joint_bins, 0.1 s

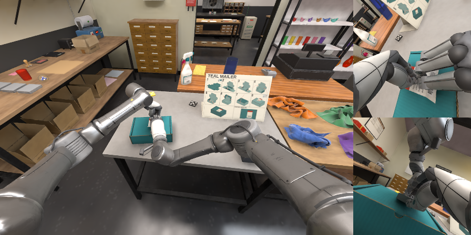R joints 69 12 -109 78 -26 -78 134, 677 162 110, 74 27 -61, 62 7 78, 20, tips 15 30 134, 25 67 135, 6 66 135, -11 67 131. L joints 50 33 -40 82 56 -73 -1, 736 168 89, -12 12 -99, -72 67 17, 0, tips 17 -42 134, 24 -50 134, 6 -51 134, -11 -55 131. Torso joints 810. Base. Head 3 42. Camera 135 4 665, 74 4 -68, 5 -100 0

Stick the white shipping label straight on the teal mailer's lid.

129 130 132 134 136 131 123 48 128 128 128 128 128 128 128 128 128 128 128 128 128 128 128 128 128 128 128 0 128 128 128 128 128 128 128 128 128 128 128 128 128 128 128 128 128 128
